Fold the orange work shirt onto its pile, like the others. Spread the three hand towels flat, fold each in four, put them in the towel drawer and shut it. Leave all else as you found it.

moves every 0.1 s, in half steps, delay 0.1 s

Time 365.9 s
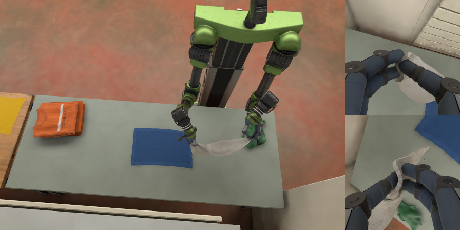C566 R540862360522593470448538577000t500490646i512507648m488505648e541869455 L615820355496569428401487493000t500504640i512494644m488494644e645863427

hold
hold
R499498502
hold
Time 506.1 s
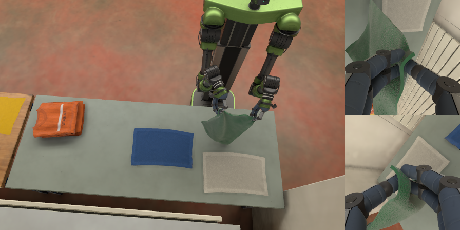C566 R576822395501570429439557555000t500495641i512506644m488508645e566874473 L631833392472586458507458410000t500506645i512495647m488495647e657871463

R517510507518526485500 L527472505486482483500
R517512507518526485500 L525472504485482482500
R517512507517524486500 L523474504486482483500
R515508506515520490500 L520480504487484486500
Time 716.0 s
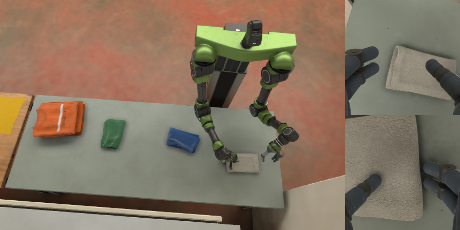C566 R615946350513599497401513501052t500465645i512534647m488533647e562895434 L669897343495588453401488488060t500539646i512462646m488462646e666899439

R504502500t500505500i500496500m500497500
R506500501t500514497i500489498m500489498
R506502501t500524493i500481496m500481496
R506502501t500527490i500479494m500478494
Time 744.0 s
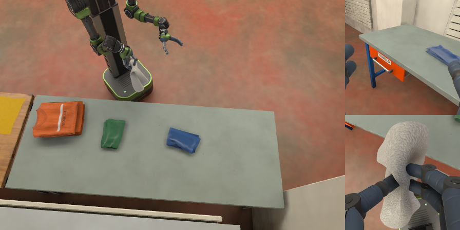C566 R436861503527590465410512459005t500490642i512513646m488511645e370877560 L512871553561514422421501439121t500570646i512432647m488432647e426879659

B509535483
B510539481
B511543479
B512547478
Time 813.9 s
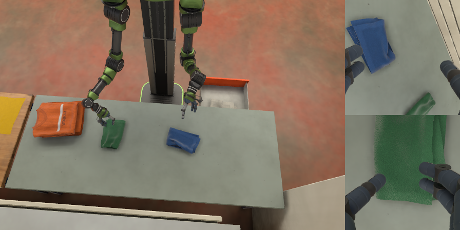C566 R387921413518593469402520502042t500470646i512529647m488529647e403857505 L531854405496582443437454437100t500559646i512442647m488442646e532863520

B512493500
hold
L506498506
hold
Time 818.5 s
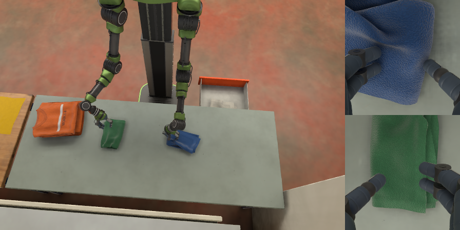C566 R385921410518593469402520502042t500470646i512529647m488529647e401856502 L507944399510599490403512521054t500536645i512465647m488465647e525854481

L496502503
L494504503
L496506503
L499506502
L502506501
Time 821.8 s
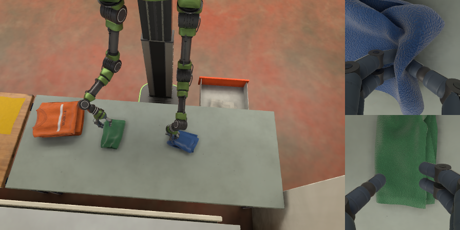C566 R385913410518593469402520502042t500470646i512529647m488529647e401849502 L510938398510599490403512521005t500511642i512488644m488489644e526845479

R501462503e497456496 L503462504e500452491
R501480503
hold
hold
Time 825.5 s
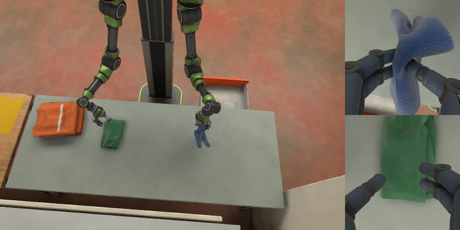C566 R385908410518593469402520502042t500470646i512529647m488529647e401844502 L563880395520596480403522509005t500510642i512489645m488488644e542842485

L520488504
L510494503499498497500
hold
hold
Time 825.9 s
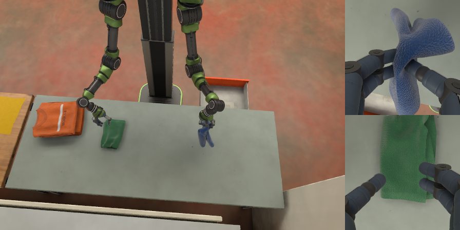C566 R385908410518593469402520502042t500470646i512529647m488529647e401844502 L567878396522595479403524508005t500510642i512489645m488488645e543842485

hold
hold
hold
hold
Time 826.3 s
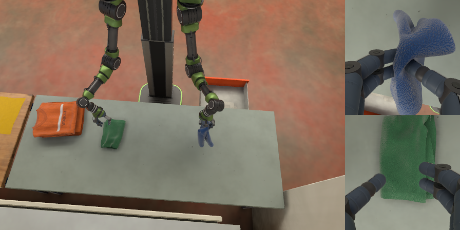C566 R385908410518593469402520502042t500470646i512529647m488529647e401844502 L566878396522595479403524508005t500510642i512489645m488488645e543842485

hold
hold
hold
L501498503499500502500
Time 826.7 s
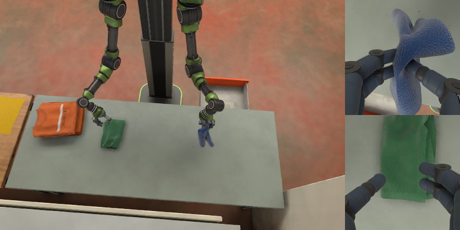C566 R385908410518593469402520502042t500470646i512529647m488529647e401844502 L566878396522595479403524508005t500510642i512489645m488488645e543842485

hold
hold
hold
hold
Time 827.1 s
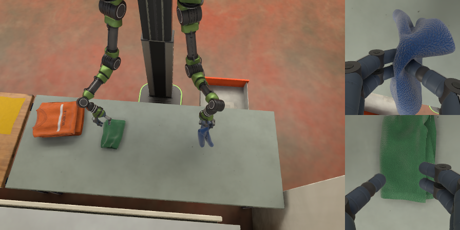C566 R385908410518593469402520502042t500470646i512529647m488529647e401844502 L567878396521595479403524508005t500510642i512489645m488488645e543842485

hold
hold
hold
hold
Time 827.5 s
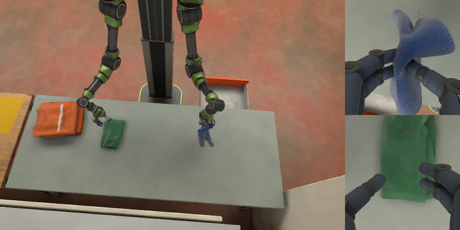C566 R385908410518593469402520502042t500470646i512529647m488529647e401844502 L567878396521595479403524508005t500510642i512489645m488488645e543842485

hold
hold
hold
hold
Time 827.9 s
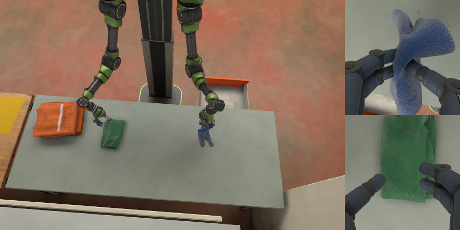C566 R385908410518593469402520502042t500470646i512529647m488529647e401844502 L567878396521595479403524508005t500510642i512489645m488488645e543842485

L509498512
L522500523499498497500
L537502536498498495500
L549504547498496492500
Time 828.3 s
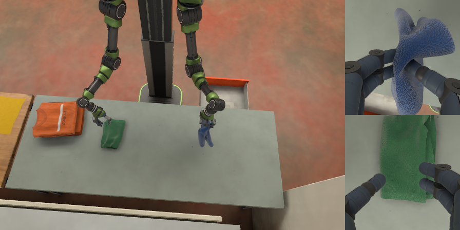C566 R385908410518593469402520502042t500470646i512529647m488529647e401844502 L569879398522595478403524507005t500510642i512489645m488488645e543843488

L556506556498496492500
L558504557498496492500
L558504557498496492500
L558504557498496492500m500516493
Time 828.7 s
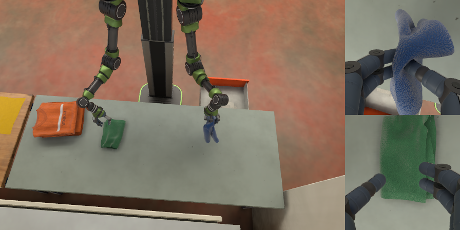C566 R385908410518593469402520502042t500470646i512529647m488529647e401844502 L579880407527594477404529505005t500510642i512488645m488488645e544845494

L558506557498496492500
L558506557498496492500
L558506557498496492500
L556504556498496492500
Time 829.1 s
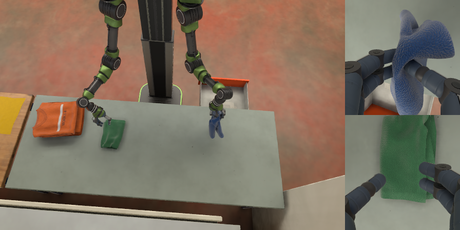C566 R385908410518593469402520502042t500470646i512529647m488529647e401844502 L590881417532592477406534502004t500510642i512488645m488488645e544847501

L556504556498496492500
L559504555500496491500
L559506555500496491500
L559506555498496492500
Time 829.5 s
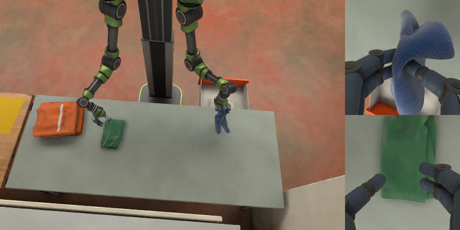C566 R385908410518593469402520502042t500470646i512529647m488529647e401844502 L600882426537590476408538500004t500510642i512488645m488488645e544848505

L558506557498496492500
L558504557498496492500
L558504557498496492500
L558504557498496492500
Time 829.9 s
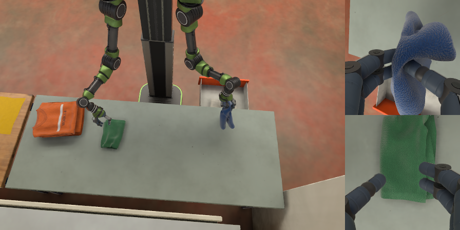C566 R385908410518593469402520502042t500470646i512529647m488529647e401844502 L611883436542588476409542498004t500509642i512488645m488488645e544849509

L555506557498496492500
L555506557498496492500t500482491
L552508560500496491500
L547508564502498492500
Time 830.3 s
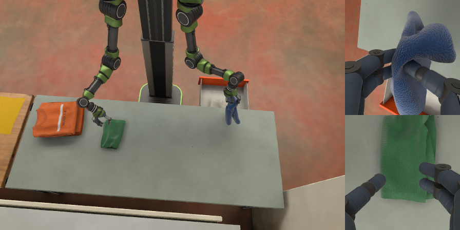C566 R385908410518593469402520502042t500470646i512529647m488529647e401844502 L621884446546585475412546495004t500509642i512488645m488488645e544849511

L540510568504498493500
L534512571505498496500
L530512574506498497500
L529512575509500496500
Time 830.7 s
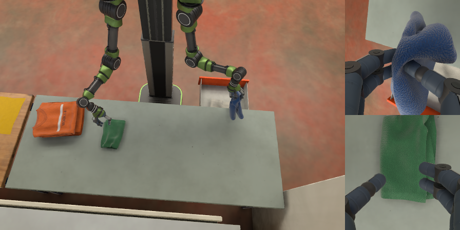C566 R385908410518593469402520502042t500470646i512529647m488529647e401844502 L629887458549584478413550495004t500509642i512488645m488488645e544849514

L528512574509500496500
L528514574509498496500
L528514574508498498500
L528514574507498495500
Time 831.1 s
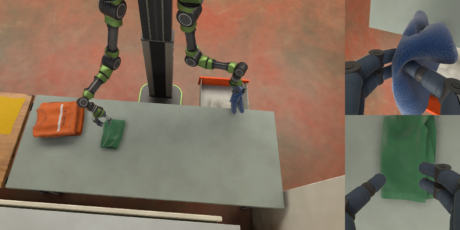C566 R385908410518593469402520502042t500470646i512529647m488529647e401844501 L634889471551584482414552498004t500509642i512488645m488488645e544850516

L528514574507500495500
L528514574507500495500
L528512574508500498500
L528514574508498498500
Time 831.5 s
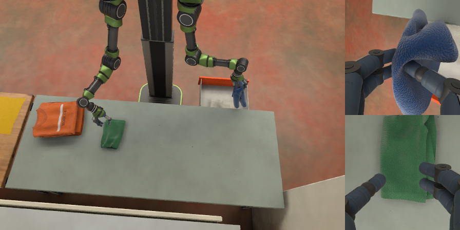C566 R385908410518593469402520502042t500470646i512529647m488529647e401844501 L639892484553583486416554500004t500509642i512488645m488488645e544850518

L528514574509498496500
L528514574509498496500
L528514574509500496500
L528516574506500497500
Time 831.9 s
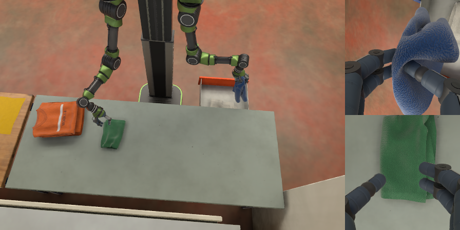C566 R385908410518593469402520502042t500470646i512529647m488529647e401844501 L645895497555583490417555503004t500509642i512488645m488488645e545849519

L525522571507500499500
L523532567508498502500
L517546557507500508500
L510558549505500516500
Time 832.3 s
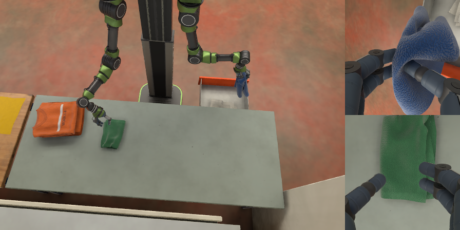C566 R385908410518593469402520502042t500470646i512529647m488529647e401844501 L649900509555583494417555505004t500509642i512488645m488488645e549849521

L507564542504500523500
L505564537504500523500
L504556530503500520500
L502544522503500515500
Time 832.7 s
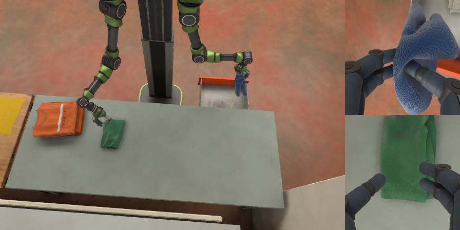C566 R385908410518593469402520502042t500470646i512529647m488529647e401844501 L651911516544590496410544506004t500509642i512488645m488488645e557847521

L500524513
L498508508i500517493
hold
hold
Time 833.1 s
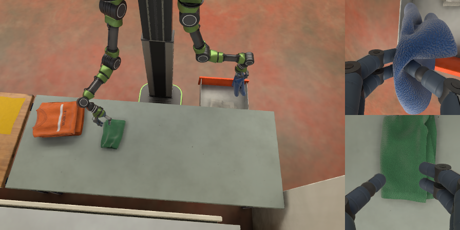C566 R385908410518593469402520502042t500470646i512529647m488529647e401844501 L651916519539592497408539507004t500509642i512488645m488488645e560846522

hold
hold
hold
hold
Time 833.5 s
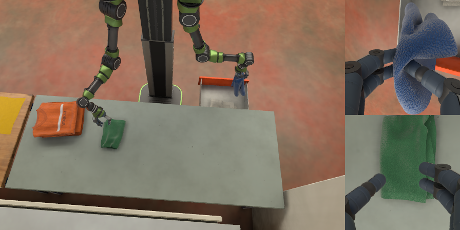C566 R385908410518593469402520502042t500470646i512529647m488529647e401844501 L651916519539592497408539507004t500509642i512488645m488488645e560846522

hold
hold
hold
hold
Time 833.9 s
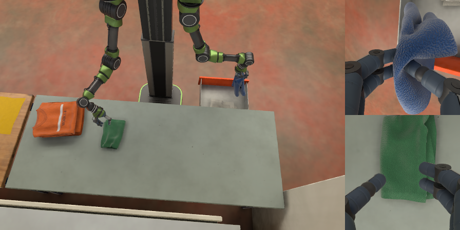C566 R385908410518593469402520502042t500470646i512529647m488529647e401844501 L651916519539592497408539507004t500509642i512488645m488488645e560846522

hold
hold
hold
L498508504
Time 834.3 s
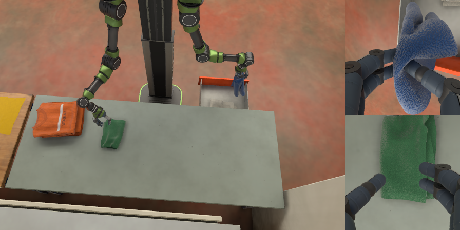C566 R385908410518593469402520502042t500470646i512529647m488529647e401844501 L651916519539592497408539507004t500509642i512488645m488488645e560846522

L496518503
L496534503
L496542503
L487546502
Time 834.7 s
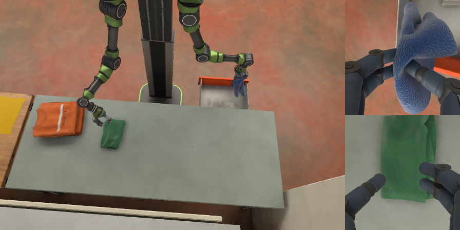C566 R385908410518593469402520502042t500470646i512529647m488529647e401844501 L650920519539592497408539507004t500509642i512488645m488488645e560846522

L477542504
L463534505
L453526506501500498500
L447520505
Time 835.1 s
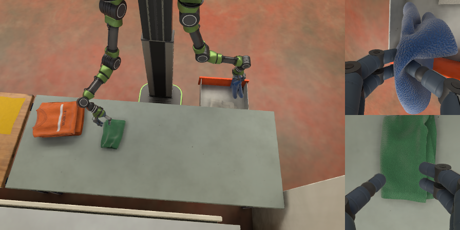C566 R386908410518593469402520502042t500470646i512529647m488529647e401844501 L646928519539592497408539507004t500509642i512488645m488488645e556847522

L447516505499500497500
L449516506
L449518506
L451524505
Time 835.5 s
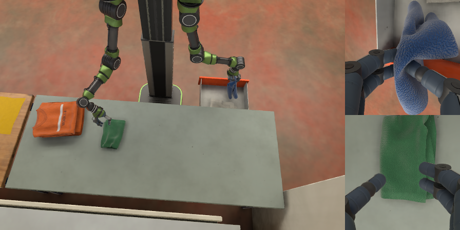C566 R385908410518593469402520502042t500470646i512529647m488529647e401844501 L637931520540592497409540507004t500509642i512488645m488488645e547849522

L453528506
L456532506
L459534505
L459536505
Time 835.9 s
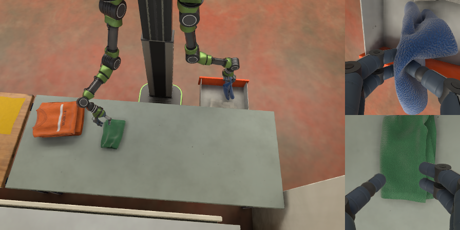C566 R385908410518593469402520502042t500470646i512529647m488529647e401844501 L629936521540591497409540507004t500509642i512488645m488488645e540850522

L460536506
L459536505
L459536505
L460538506
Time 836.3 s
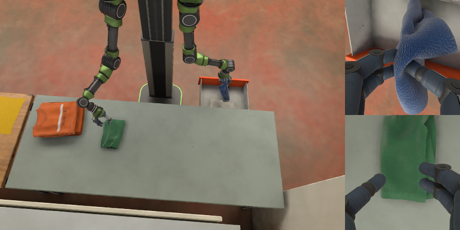C566 R385908410518593469402520502042t500470646i512529647m488529647e401844501 L622943521540591497409540507004t500509642i512488645m488488645e536851522

L463540505
L468540505
L469542503501500503500
L470544504
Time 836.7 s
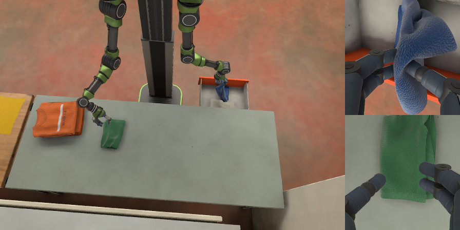C566 R385908410518593469402520502042t500470646i512529647m488529647e401844501 L615950522540591497409540507004t500509642i512488645m488488645e533851522

L470546504501500503500
L472546505501500503500
L473544503
L477536504501500503500
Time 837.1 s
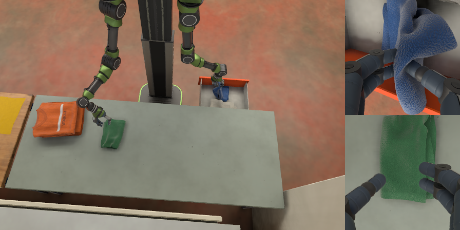C566 R385908410518593469402520502042t500470646i512529647m488529647e401844501 L610958522539592497408539507004t500509642i512488645m488488645e534851523

L481528501
L490516501499500502500
hold
L499500502
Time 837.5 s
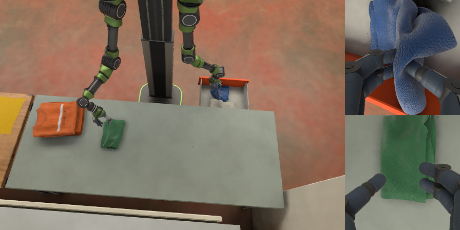C566 R385908410518593469402520502042t500470646i512529647m488529647e401844501 L607963522538593497408538507004t500509642i512488645m488488645e535851523

hold
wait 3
L497504501
L495508502501500503500
L494510503
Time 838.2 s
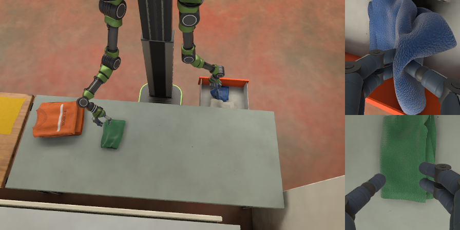C566 R385908410518593469402520502042t500470646i512529647m488529647e401844501 L606964522537593497408537507004t500509642i512488645m488488645e536851523

L494510503500500504500
L492510502
L492510502
L492510502501500503500
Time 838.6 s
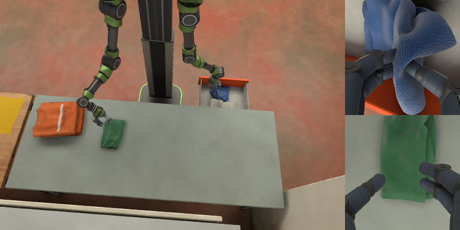C566 R385908410518593469402520502042t500470646i512529647m488529647e401844501 L605966522535594497407535507004t500509642i512488645m488488645e537851523

L492510502
L493510501500500504500
L493510501
L495510502t500481490
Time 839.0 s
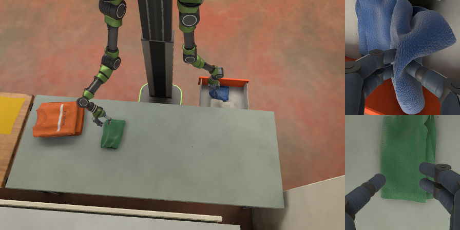C566 R385908410518593469402520502042t500470646i512529647m488529647e401844501 L604968523534594498406534507004t500509642i512488645m488488645e539850523

L490512501501500503500
L492510502501500503500
L492510502500500504500
L492510502
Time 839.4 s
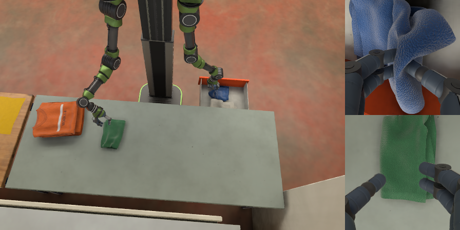C566 R385908410518593469402520502042t500470646i512529647m488529647e401844501 L602970523532595498406532507004t500509642i512488645m488488645e540850523

L492510502
L492512502501500503500
L494512503500500504500
L492512502
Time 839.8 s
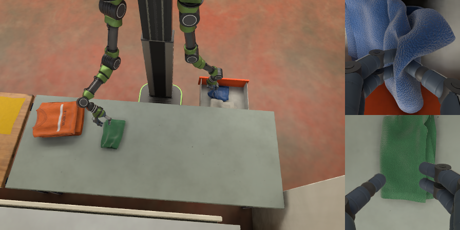C566 R385908410518593469402520502042t500470646i512529647m488529647e401844501 L601972523531595498405531507004t500509642i512488645m488488645e542850523

L492510502500500504500
L492510502
L493510501500500504500
L492512502500500504500
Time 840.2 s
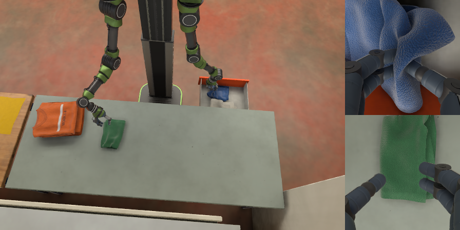C566 R385908410518593469402520502042t500470646i512529647m488529647e401844501 L599974523528596498404529507004t500510642i512488645m488488645e545850523

L492512502500500504500
L492510502500500504500
L493510501500500504500
L493512501502500505500
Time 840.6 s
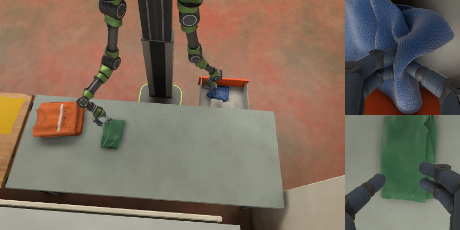C566 R385908410518593469402520502042t500470646i512529647m488529647e401844501 L598976523526597498404526507004t500510643i512489645m488488645e549849523

L495512502
L494510503500500504500
L492510502500500504500
L492510502500500504500m500516493
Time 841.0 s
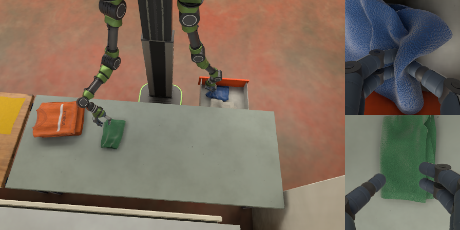C566 R385908410518593469402520502042t500470646i512529647m488529647e401844501 L597978523523597498403523507004t500510643i512489645m488488645e554848523

L492510502500500504500
L495506502500500504500
hold
hold
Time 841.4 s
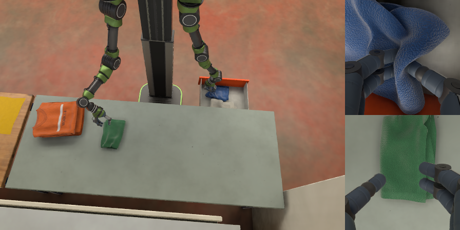C566 R385908410518593469402520502042t500470646i512529647m488529647e401844501 L595980523521598498403521507004t500510643i512489645m488489645e560846523

hold
hold
L504488500501500498500
L512472500500500496500
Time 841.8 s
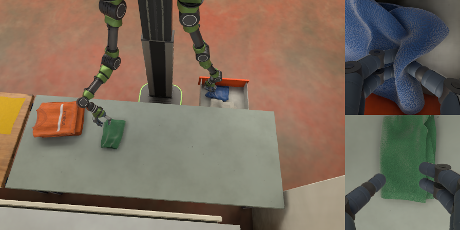C566 R385908410518593469402520502042t500470646i512529647m488529647e401844501 L596979523521598498403521507004t500510643i512489645m488489645e558846523

L519452499498500495500m500516493
L526434498498500492500
L530426500499500490500
L530424498500500491500
